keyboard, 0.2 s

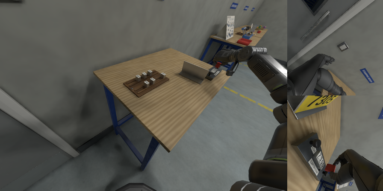R 540 271 629, 57 61 55, -69 -1 73, 8, tips 16 30 124, 17 62 125, 7 45 63, -10 43 56, -22 42 51. L -251 1 127, 46 5 89, 87 -25 -44, 96, tips 15 12 123, 21 -106 124, 4 -106 125, -13 -107 122, -28 -104 102. Base. Camera 350, 7 71 70, 100 -10 0

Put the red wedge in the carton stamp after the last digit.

R> d5 f4 w3 x8
